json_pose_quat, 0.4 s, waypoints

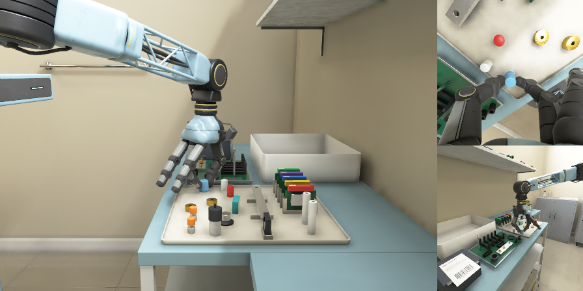R 681 68 37, -3 -3 -100, -62 -79 4, 17, tips 0 -21 175, 30 118 163, 0 19 177, -30 118 163. Camera 830 -856 321, -12 97 -20, 99 12 0
{"arm": {"position": [0.681, 0.068, 0.037], "rotation": [0.019, 0.945, -0.327, -0.009], "gripper": 0.017, "thumb": [0.000, -0.021, 0.175], "index": [0.030, 0.118, 0.163], "middle": [0.000, 0.019, 0.177], "ring": [-0.030, 0.118, 0.163]}}

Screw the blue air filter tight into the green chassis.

{"arm": {"position": [0.675, 0.094, 0.076], "rotation": [0.019, 0.972, -0.233, -0.007], "gripper": 0.002, "thumb": [0.000, -0.004, 0.168], "index": [0.030, 0.105, 0.171], "middle": [0.000, -0.008, 0.165], "ring": [-0.030, 0.105, 0.171]}}
